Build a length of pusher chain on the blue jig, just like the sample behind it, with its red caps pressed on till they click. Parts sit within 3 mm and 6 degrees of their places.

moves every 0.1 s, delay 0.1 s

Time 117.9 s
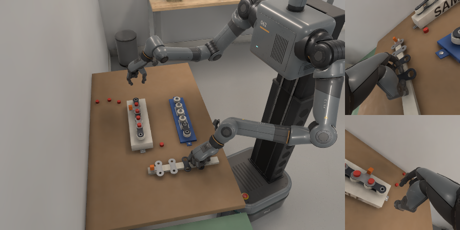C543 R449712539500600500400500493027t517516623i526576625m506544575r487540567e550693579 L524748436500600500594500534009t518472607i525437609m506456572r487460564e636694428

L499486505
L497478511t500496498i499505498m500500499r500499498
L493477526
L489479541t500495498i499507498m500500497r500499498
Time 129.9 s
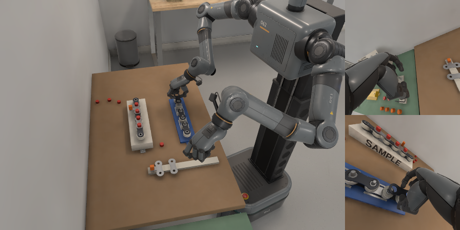C543 R502736532499600499400499501008t517529608i525563609m506545565r487542557e543659617 L518682395500600500582500558017t517477608i526430610m506456574r487460567e619674409

R500509500
R500508500499500500500
R501505500
hold
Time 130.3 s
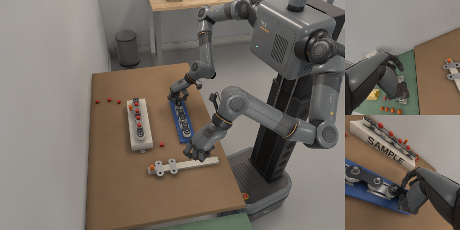C543 R502741531498600498400498501008t517529608i525563609m506545565r487542557e543662616 L518682395500600500582500558017t517477608i526430610m506456574r487460567e619674409

hold
R500501500
Rt502506498i500494497m500500499r500501499 L499502501
R500500500t501502499i500498499r500500499 L495510507500502500500
Rt500499500i500501500m500500501r500499500 L491519514500503500500
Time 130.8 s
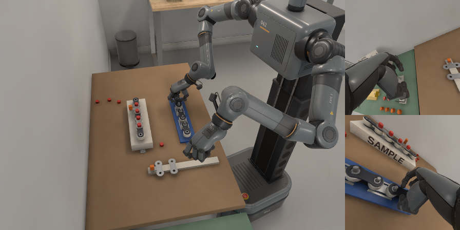C543 R502741531498600498400498501008t517529607i525563609m506545564r486542557e543662616 L518683395500600500582500558017t517477608i526430610m506456574r487460567e619674409

Rt500498500i500502500m500500501r500499501 L486529520500504500500
Rt499497500i500503500 L483536523500505500500
Rt500495500i501505500m500499502r500500502 L483540525500506500500
R500497500m500499505r500499505 L483541525500506500500
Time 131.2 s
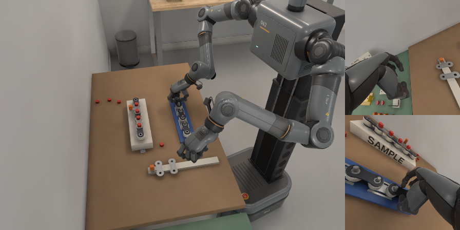C543 R502741531498600498400498501011t517528607i526565609m506545565r487542557e543662616 L513694403500600500585500553017t517477608i526430610m506456574r487460567e618678413

R499488500i500502500m500500506r500499505 L483541524500505500500
R496478500m500500506r500499506e494486503 L484540524500505501500
R483474502m500500505r500499505 L484541524500505501500
R470475505 L484542523500505500500
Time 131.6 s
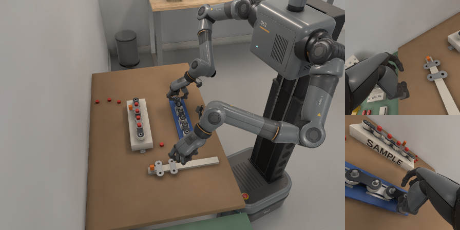C543 R501736531498600498400498501016t517524607i526569609m506544571r487541563e542659617 L506712414500600500589500545017t517477608i526430610m506456574r487460567e615683418

R459477506501500499500 L484542522500505500500
R452478507m500500501 L485541521500505501500
R451479506 L487538519500504501500
R451479507 L489532516500503501500
